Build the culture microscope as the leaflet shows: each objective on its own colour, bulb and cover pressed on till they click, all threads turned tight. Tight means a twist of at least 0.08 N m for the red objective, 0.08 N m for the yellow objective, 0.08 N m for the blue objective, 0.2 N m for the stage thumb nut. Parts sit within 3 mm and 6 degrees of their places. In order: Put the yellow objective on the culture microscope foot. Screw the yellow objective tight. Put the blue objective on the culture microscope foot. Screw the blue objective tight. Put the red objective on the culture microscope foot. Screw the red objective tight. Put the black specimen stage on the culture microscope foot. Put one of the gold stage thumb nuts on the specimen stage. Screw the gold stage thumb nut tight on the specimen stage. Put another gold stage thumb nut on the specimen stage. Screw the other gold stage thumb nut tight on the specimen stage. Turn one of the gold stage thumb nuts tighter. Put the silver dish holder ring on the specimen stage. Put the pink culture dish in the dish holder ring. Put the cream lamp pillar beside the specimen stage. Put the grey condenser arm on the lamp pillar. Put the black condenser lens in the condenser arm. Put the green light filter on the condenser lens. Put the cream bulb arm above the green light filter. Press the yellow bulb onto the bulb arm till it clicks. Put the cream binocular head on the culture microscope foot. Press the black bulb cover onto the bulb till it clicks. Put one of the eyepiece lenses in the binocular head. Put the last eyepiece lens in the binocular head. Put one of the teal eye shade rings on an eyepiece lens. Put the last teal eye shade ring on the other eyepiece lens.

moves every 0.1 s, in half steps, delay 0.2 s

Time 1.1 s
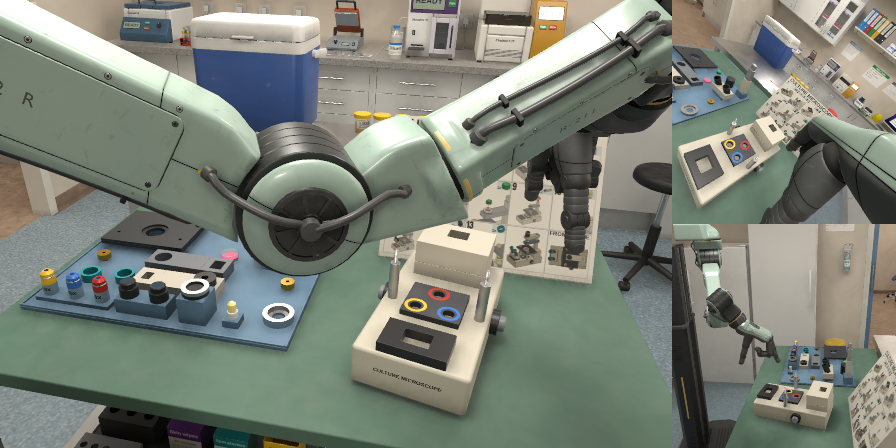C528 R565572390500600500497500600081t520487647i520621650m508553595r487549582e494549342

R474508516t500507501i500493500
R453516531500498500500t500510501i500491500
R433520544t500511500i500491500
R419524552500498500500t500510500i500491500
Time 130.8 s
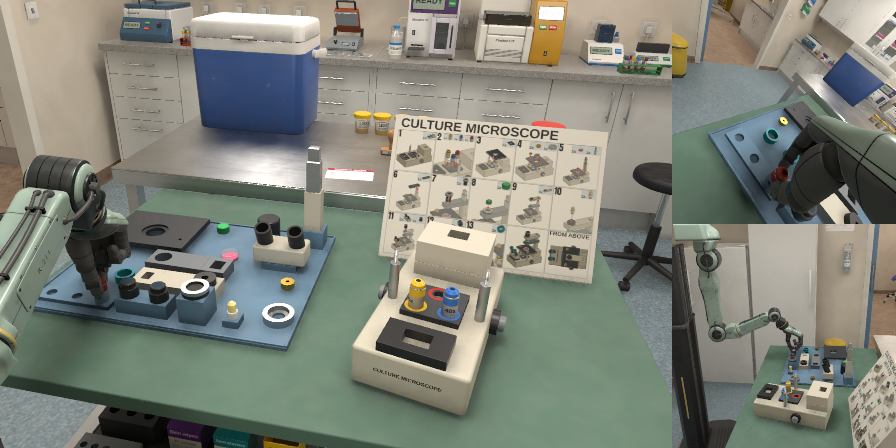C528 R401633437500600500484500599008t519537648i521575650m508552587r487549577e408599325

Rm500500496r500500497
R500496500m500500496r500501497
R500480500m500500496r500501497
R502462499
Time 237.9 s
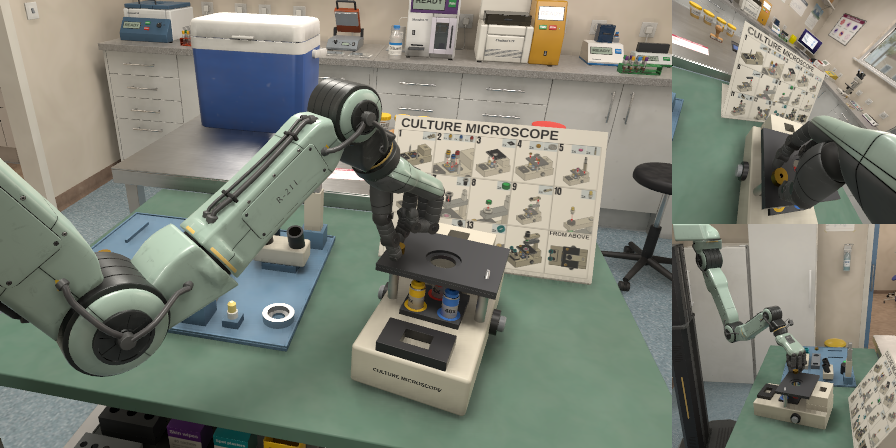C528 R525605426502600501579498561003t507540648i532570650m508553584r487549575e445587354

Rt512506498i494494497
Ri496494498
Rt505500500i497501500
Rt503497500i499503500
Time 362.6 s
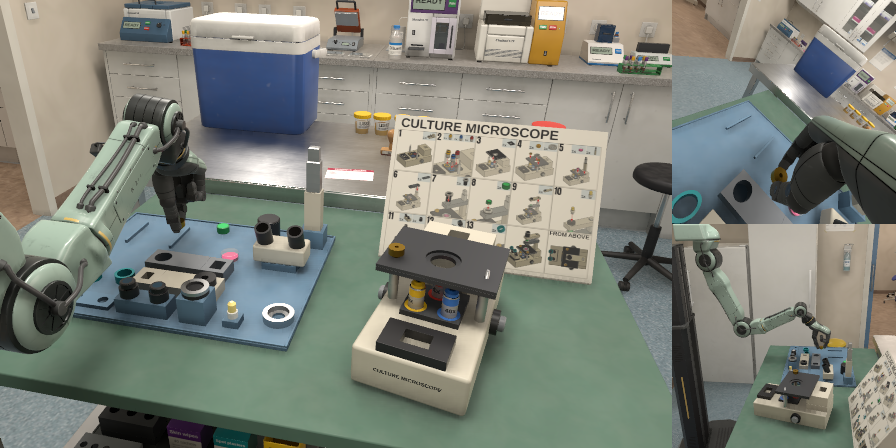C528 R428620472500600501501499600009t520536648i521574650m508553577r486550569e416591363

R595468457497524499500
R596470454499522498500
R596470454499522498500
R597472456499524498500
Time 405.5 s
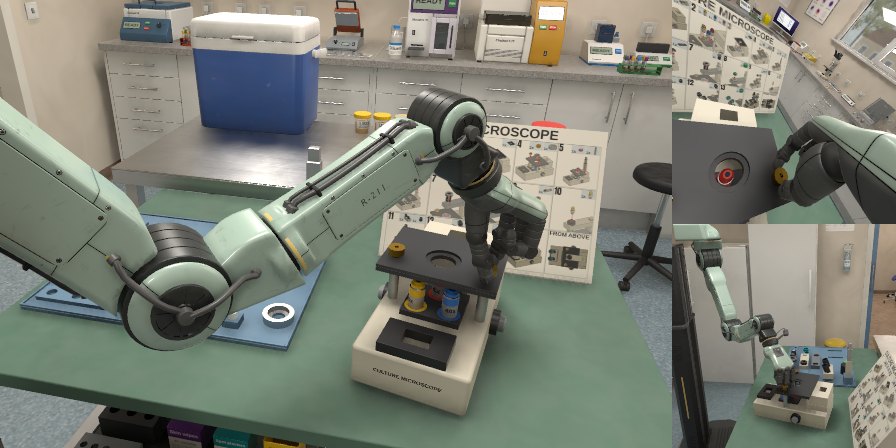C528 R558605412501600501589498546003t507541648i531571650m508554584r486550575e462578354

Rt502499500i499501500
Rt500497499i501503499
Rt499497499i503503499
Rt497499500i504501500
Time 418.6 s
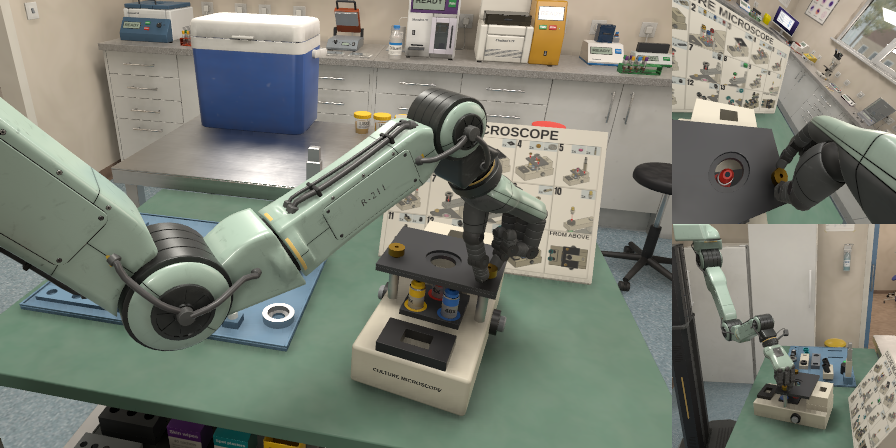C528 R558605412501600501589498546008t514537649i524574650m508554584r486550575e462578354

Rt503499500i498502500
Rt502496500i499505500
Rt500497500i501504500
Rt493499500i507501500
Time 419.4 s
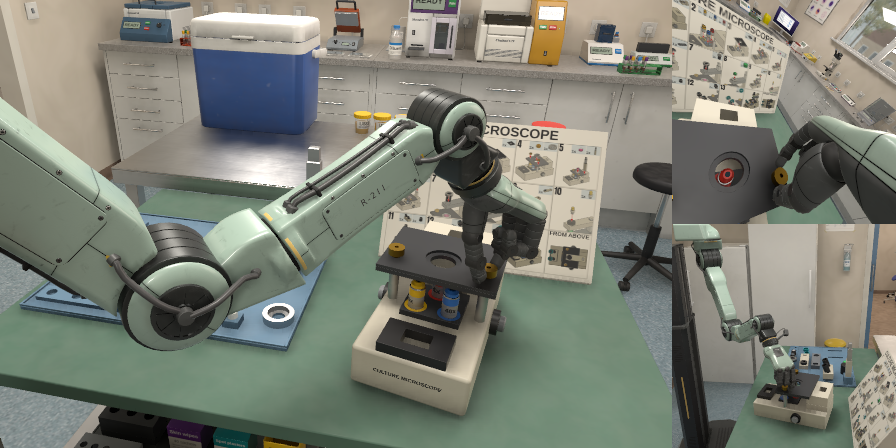C528 R558605412501600501589498546012t509534649i531576651m508554584r486550575e462579354

Rt507511499i495489497
Rt510512499i493488497
Rt511507500i494492498
hold
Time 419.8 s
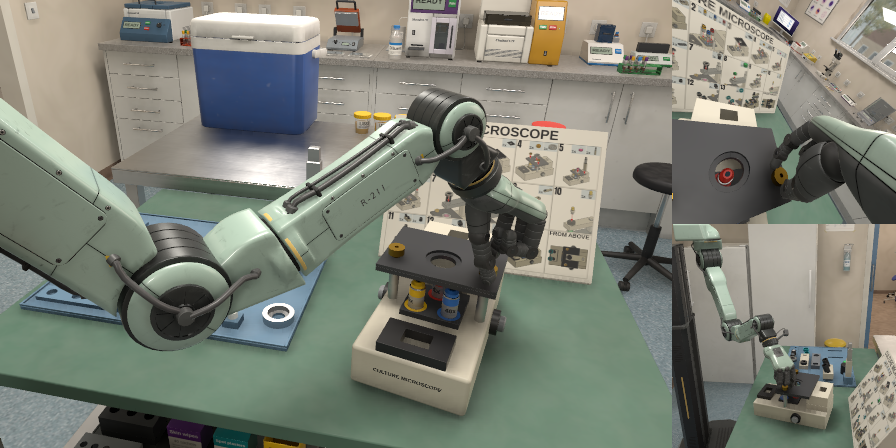C528 R558605412501600501589498545000t504543649i536567649m508554584r486550575e462579354

Rt512507499i494492497
Rt512508498i494492496
Rt513509497i494492496
Rt513510496i494491495
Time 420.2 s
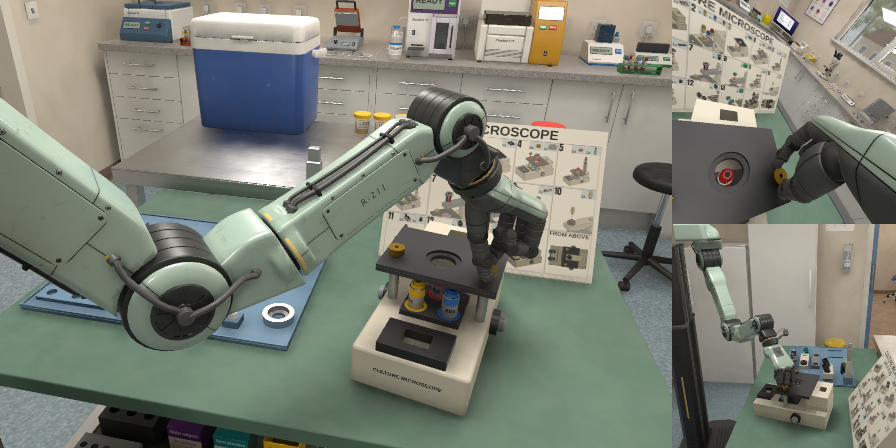C528 R558605412502600501589498546003t508540650i532570651m508554584r486550575e462578354

Rt512512496i494490496
Ri495489496
Rt508513496
Rt503499499i498501500
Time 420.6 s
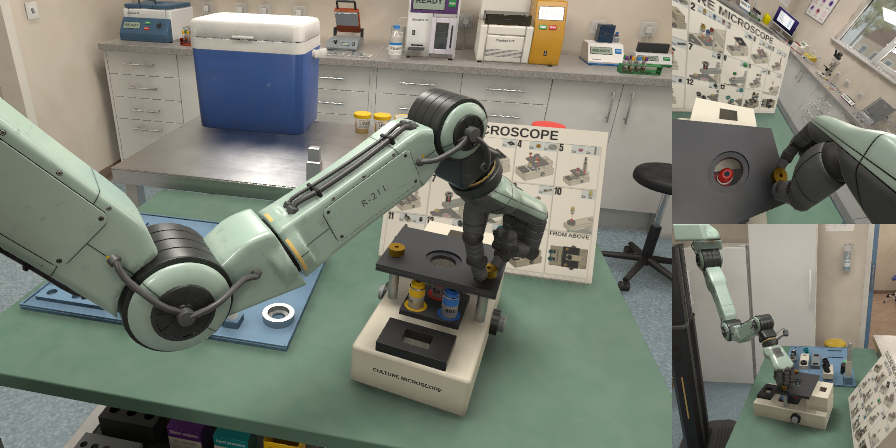C528 R558605412501600501589498545008t517537649i524574650m508554584r486550575e462579354

Rt501496499i499504500
Rt500496500i499505500
Rt495498500i504503500
Rt488501500i511499500
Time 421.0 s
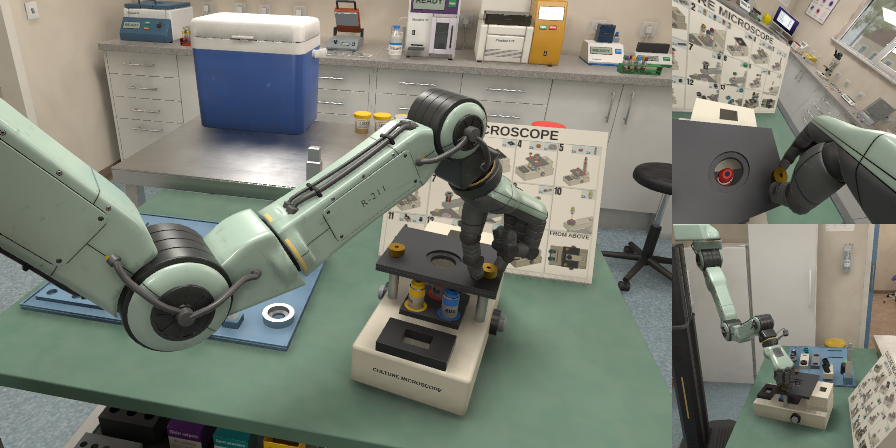C528 R558605412501600501589498546013t521534648i521577650m508554584r486550575e462579354

Rt484506500i515494500
Rt486509500i513491500
Rt494510500i505491499
Rt504511499i497490498
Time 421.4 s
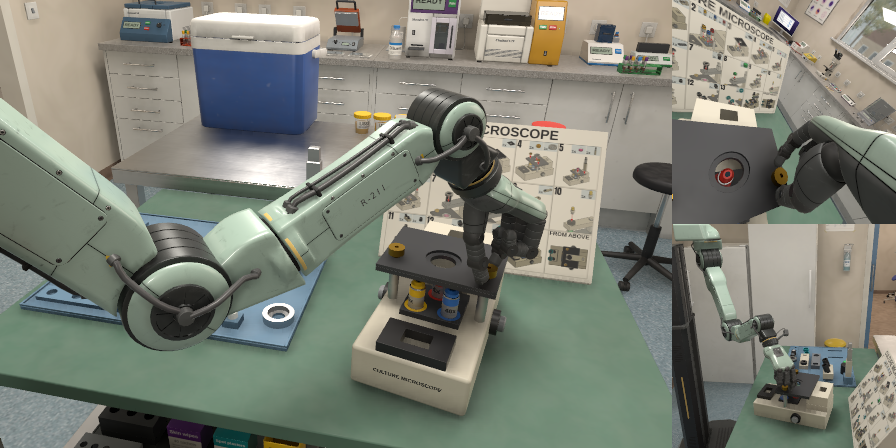C528 R558605412501600501589498546007t504537649i536573650m508554584r486550575e462579354

Rt510512499i493488497
Rt512507500i495491498
Ri495492498
Rt511506499i495493497
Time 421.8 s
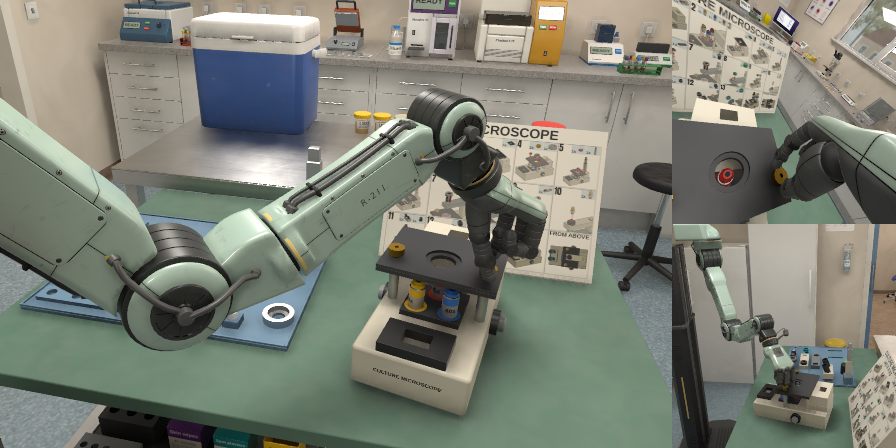C528 R558605412501600501589498545000t505544649i535567650m508554584r486550575e462579354

Rt512507498i494492496
Rt513508497i494492495
Rt513509497i493491496
Rt514510497i494491496
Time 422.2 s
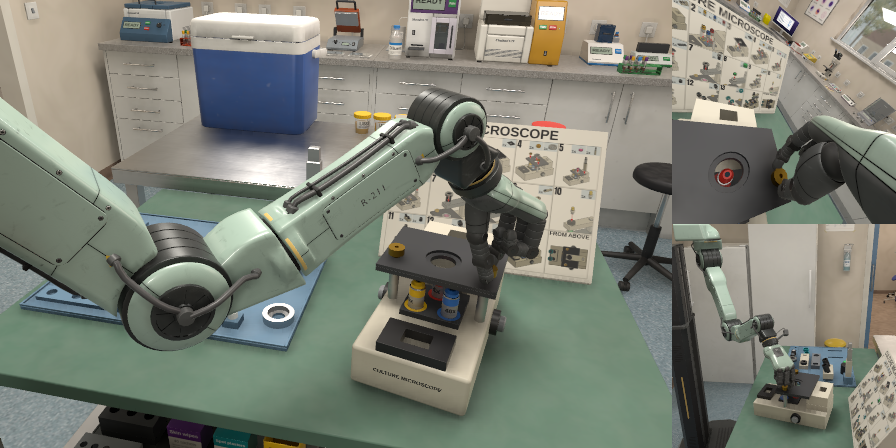C528 R558605412501600501589498546003t508540649i531570650m508554584r486550575e462578354

Ri495489496
Rt511513496
Rt505500499i497501500
Rt503498499i498503500
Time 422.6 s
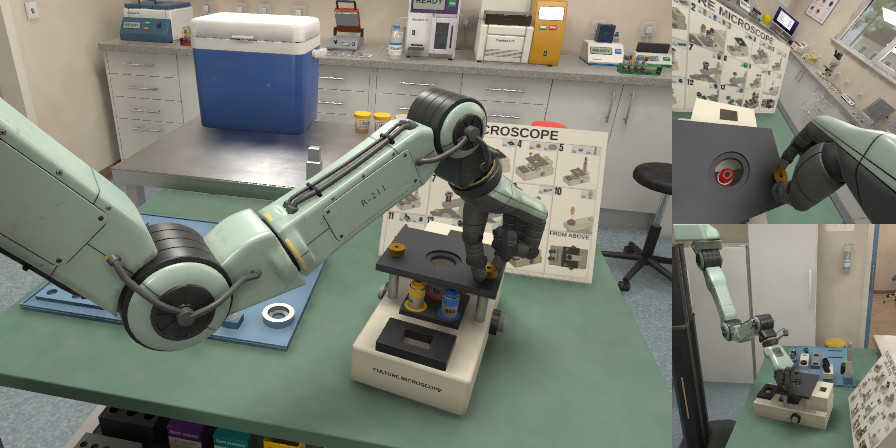C528 R558605412501600501589498546009t517536649i523574650m508554584r486550575e462579354

Rt502496500i499505500
Rt498497500i502503500
Rt491499500i508500500
Rt485505500i514495500
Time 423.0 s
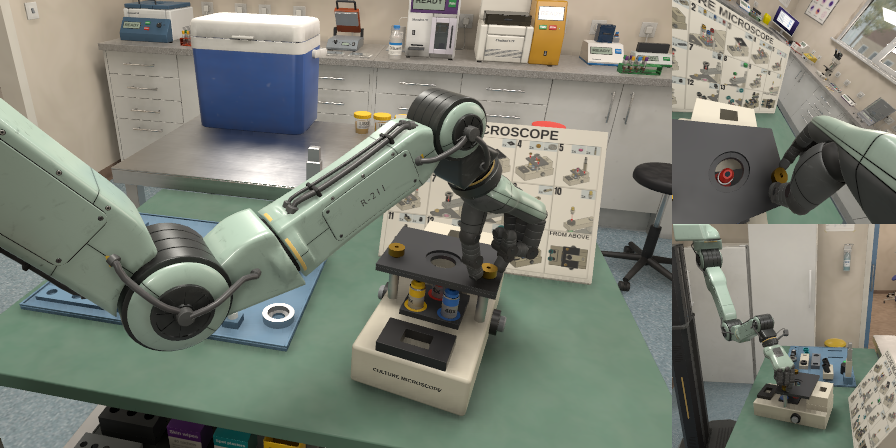C528 R558605412501600501589498546014t521533649i521578650m508554584r486550575e462579354

Rt484509500i514492500
Rt491509500i509492500
Rt500510499i500491498
Rt508512499i494488497
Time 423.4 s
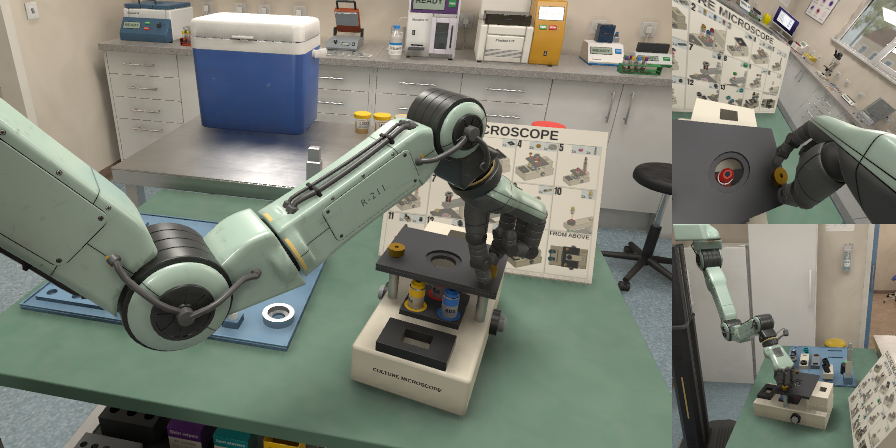C528 R558605412501600501589498545006t503538649i537573651m508554584r486550575e462579354

Rt510512499i493488497
Rt511507500i495492498
Rt511507499i495492497
Rt512507498i494492496
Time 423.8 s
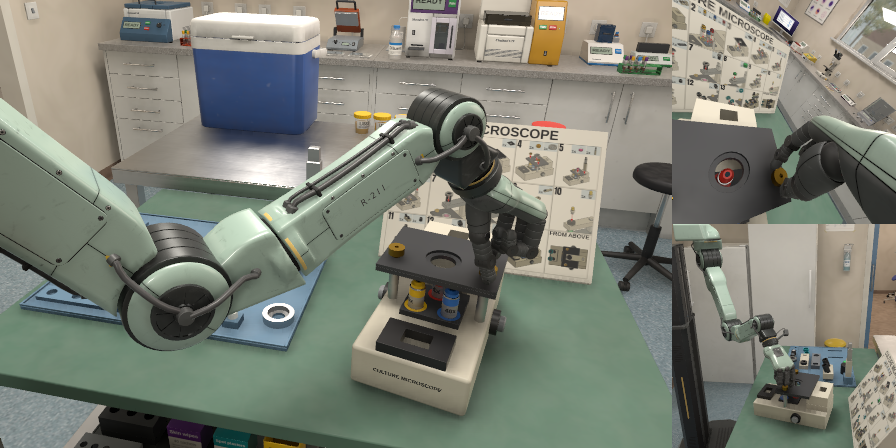C528 R558605412501600501589498545000t505544649i535568651m508554584r486550575e462579354

Rt513507498i494492496
Rt513508497i493492495
Rt514510497i493491496
Rt513511497i494490496
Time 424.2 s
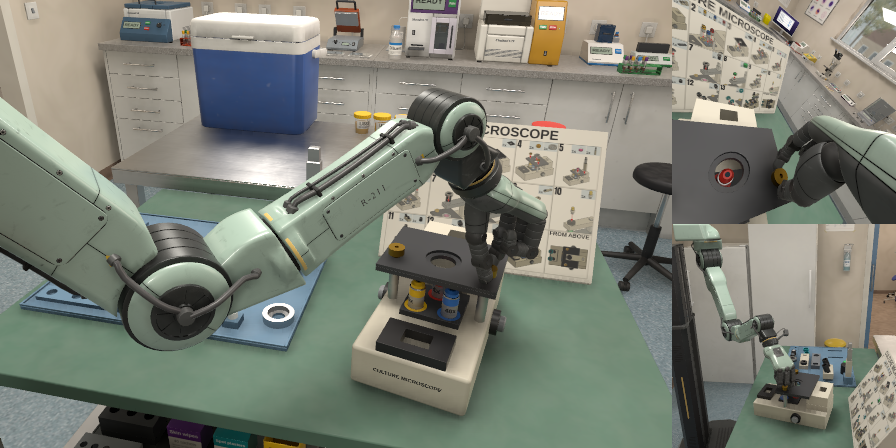C528 R558605412501600501589498546004t508540649i531571650m508554584r486550575e462579354

Rt512513496
Rt510514496i499488496
Rt504499500i498502500
Rt502496500i498504500
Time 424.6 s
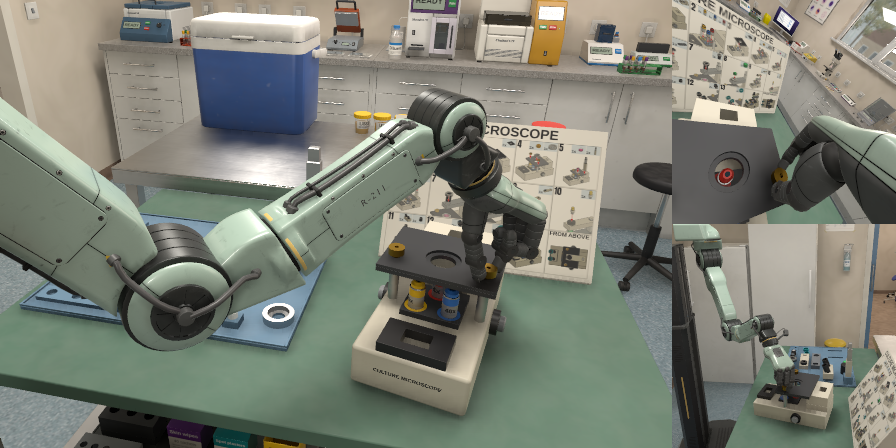C528 R558605412501600501589498546009t518536649i522574650m508554584r486550575e462579354

Rt500496500i500504500
Rt494498500i506502500
Rt487502500i512498500
Rt483507500i515493500
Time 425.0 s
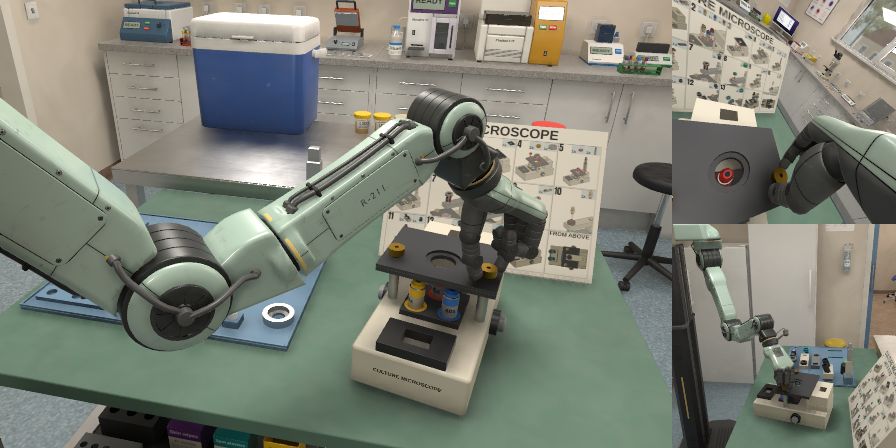C528 R558605412501600501589498545015t520533649i521578650m508554584r486550575e462579354

Rt487510499i511491499
Rt497510499i504491499
Rt506511499i496490498
Rt510512499i493488497
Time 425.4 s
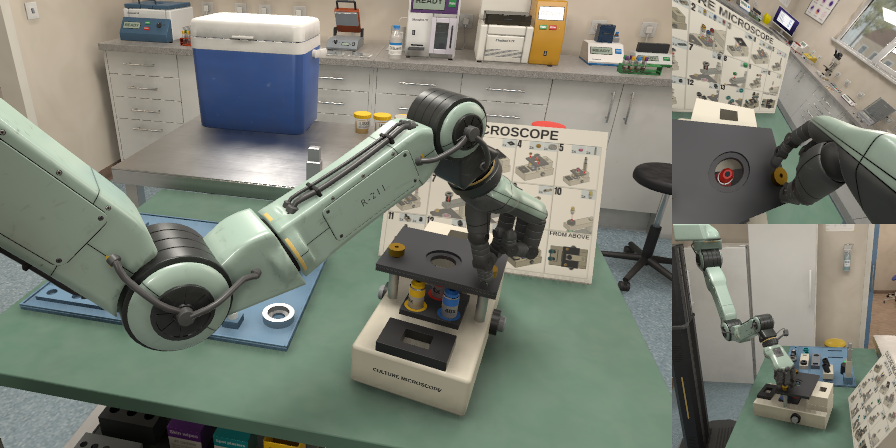C528 R558605412501600501589498545003t502540649i538571650m508554584r486550575e462579354

Rt511507500i494491498
Rt511507499i495492497
Rt512507499i495492497
Rt512507498i494492496
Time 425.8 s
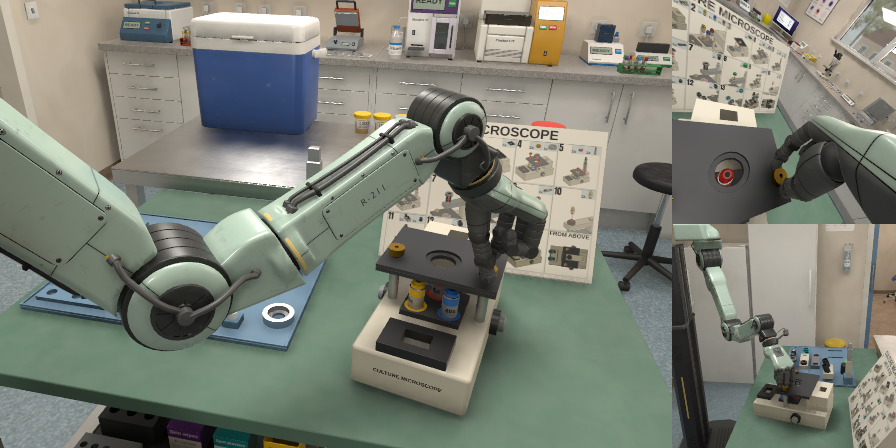C528 R558605412501600501589498545000t505543649i535568651m508554584r486550575e462578354

Rt513508498i493492496
Rt514509497i493491496
Rt514511497i494490496
Rt513512496i495489496
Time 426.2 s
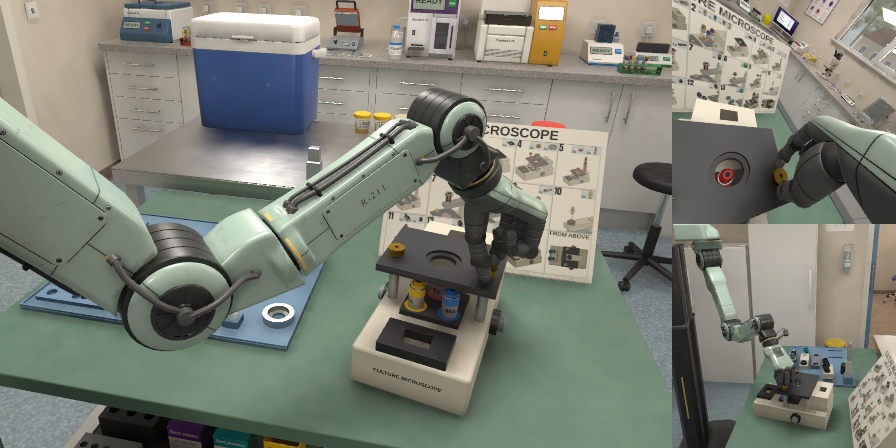C528 R558605412501600501589498546005t510539649i529572651m508554584r486550575e462579354

hold
Rt505500500i498501500
Rt502497500i499503500
Rt501496500i499504500
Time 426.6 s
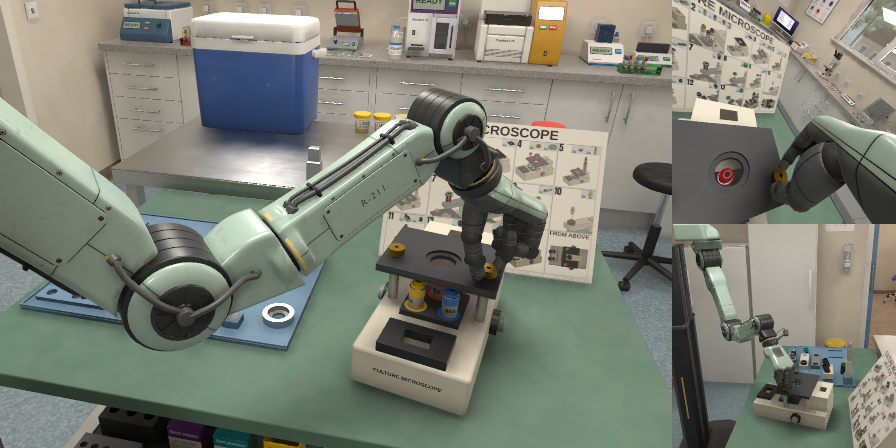C528 R558605412501600501589498546009t519536649i521575650m508554584r486550575e462579354

Rt497497499i503503499
Rt489501500i509500500
Rt484506500i515495500
Rt485509500i514492500
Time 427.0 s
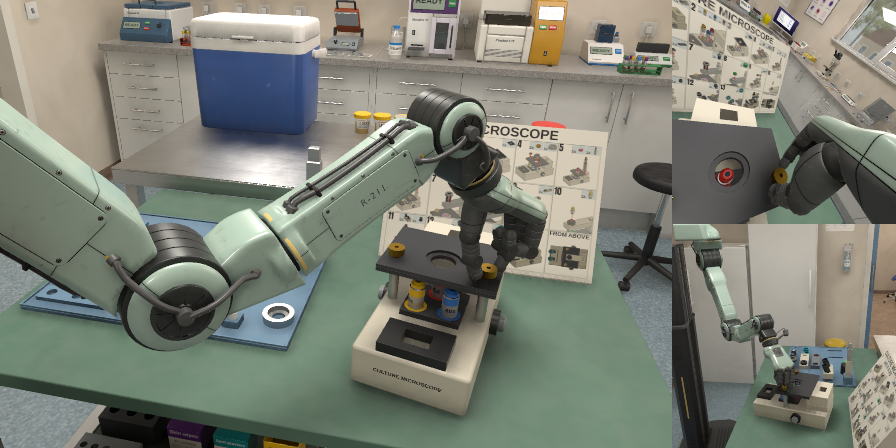C528 R558605412501600501589498545015t519532649i523579650m508554584r486550575e462579354

Rt493509499i507491499
Rt502510499i498490498
Rt509512499i494488497
Rt510511499i493488497
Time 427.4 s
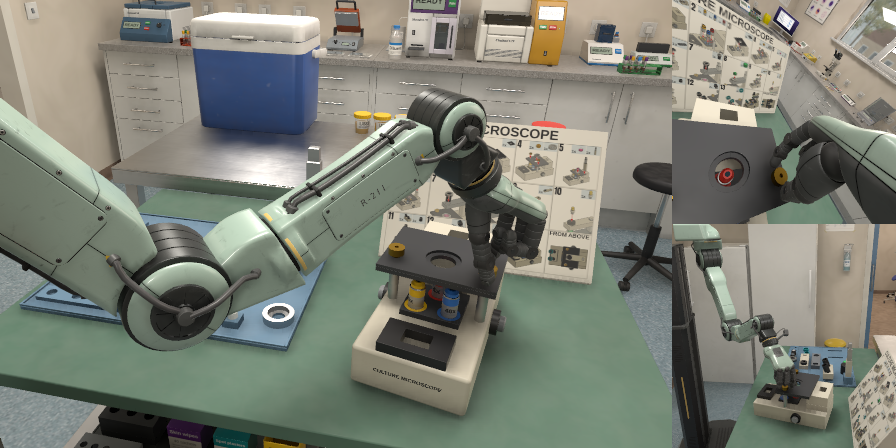C528 R558605412501600501589498545001t503542649i538569650m508554584r486550575e462579354

Rt511507500i495492498
Rt512507499i495492497
Ri494492496
Rt513507498i493492496
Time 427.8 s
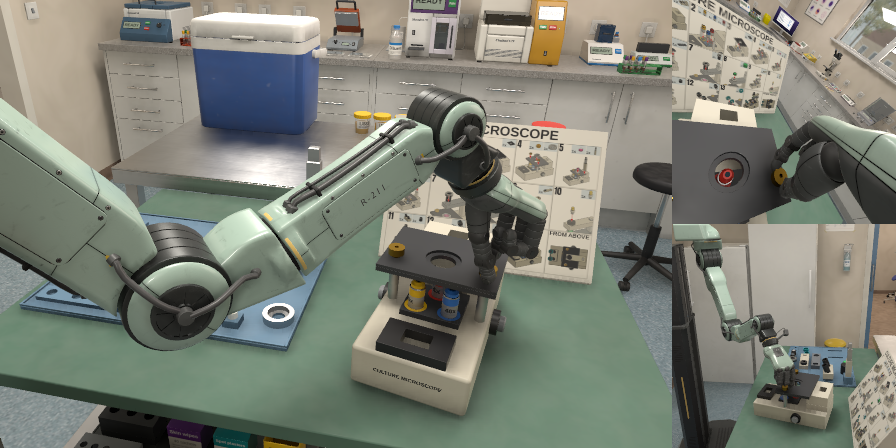C528 R558605412501600501589498545000t505543649i534568651m508554584r486550575e462578354

Rt514508497i493492496
Rt515510497i494491496
Ri494489496
Rt511513496
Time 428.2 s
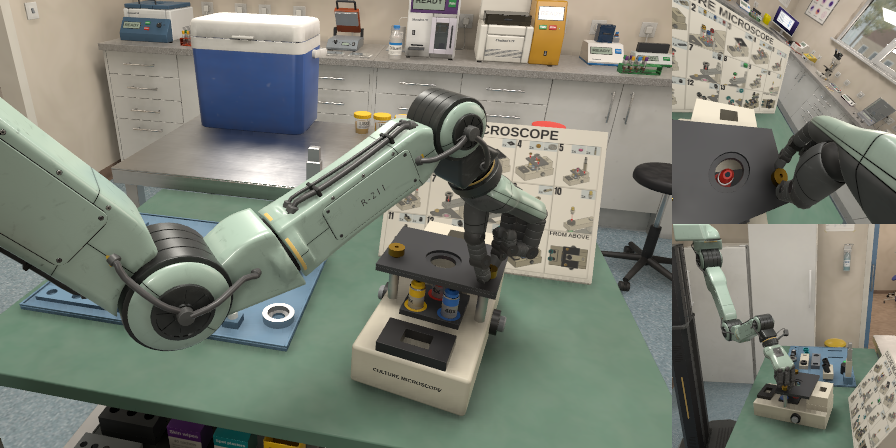C528 R558605412501600501589498546007t513537649i526573651m508554584r486550575e462579354

Rt509514496i499488496
Rt503498499i499502499
Rt501496500i499505500
Rt499496500i501504500
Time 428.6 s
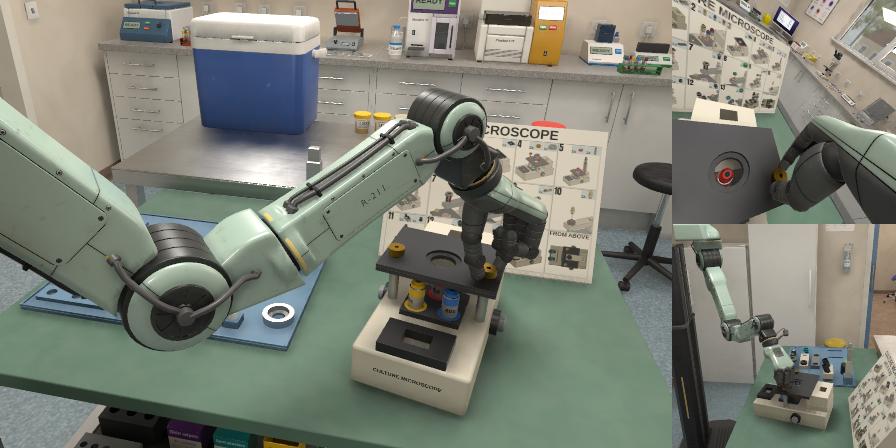C528 R558605412501600501589498546009t520536649i521575650m508554584r486550575e462579354

Rt493499500i507501500
Rt486503500i513497500
Rt484508500i515492500
Rt489509500i510491500
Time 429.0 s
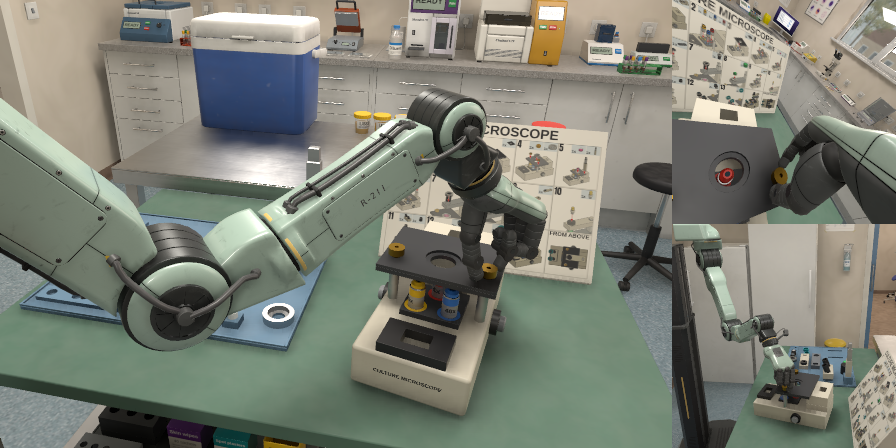C528 R558605412501600501589498545015t516533649i526578650m508554584r486550575e462579354

Rt498510499i502491499
Rt507512499i495489497
Rt510512498i493488496
Rt511507499i494491497
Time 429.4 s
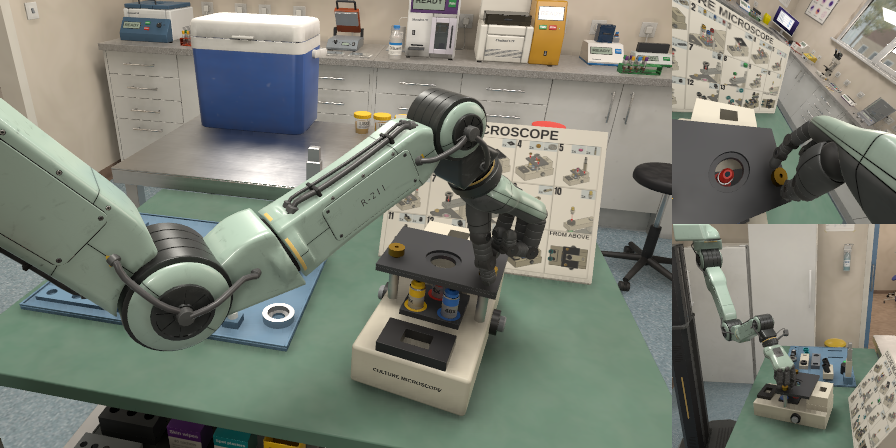C528 R558605412501600501589498545000t504543649i537568650m508554584r486550575e462579354

Rt511507499i495492497
Rt512507499i495492497
Rt512507498i494492496
Rt513508498i493492496
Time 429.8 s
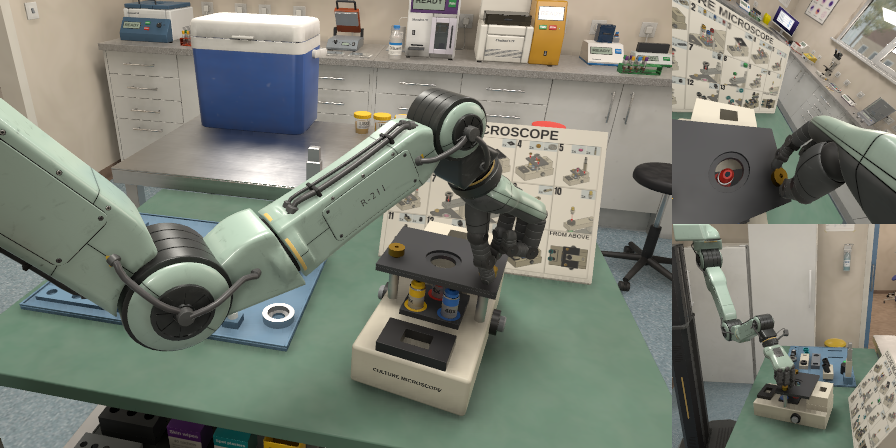C528 R558605412501600501589498545000t506542649i534569650m508554584r486550575e462579354

Rt513509497i493491496
Rt513510497i494490496
Rt512512496
Rt510513496i497488496
